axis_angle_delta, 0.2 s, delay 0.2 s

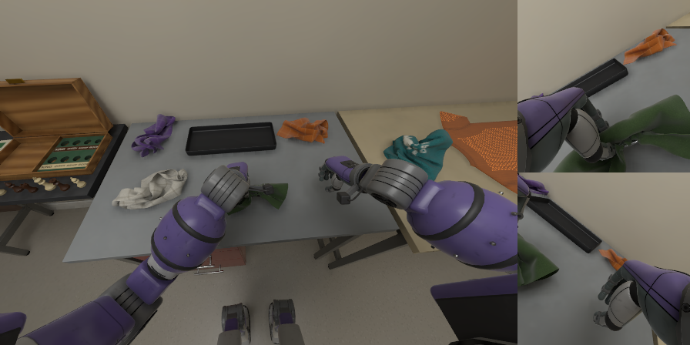R 400 -234 894, 9 1 -100, 99 10 9, 20, tips 15 29 124, 21 65 125, 4 65 125, -13 65 122. L 423 11 866, 4 -11 -99, -100 -4 -3, 11, tips 14 -20 125, 21 -47 124, 4 -46 125, -12 -46 121. Base. Head -5 55. Camera 142 -6 1342, 57 -5 -82, -9 -100 0

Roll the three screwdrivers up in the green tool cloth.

right position: 0.0 0.0 -0.1; rotation: 0.31 0.95 0.05 0.1; gripper: 2.1; thumb: 0.0 0.0 0.0; index: 0.0 0.0 0.0; middle: 0.0 0.1 0.0; ring: 0.0 0.0 0.0
left position: 5.8 1.5 3.7; rotation: -0.06 -0.66 -0.75 1.8; gripper: 0.0; thumb: 0.1 -1.4 -0.2; index: -0.1 0.5 -0.2; middle: 0.1 0.2 -0.2; ring: 0.0 0.1 -0.1
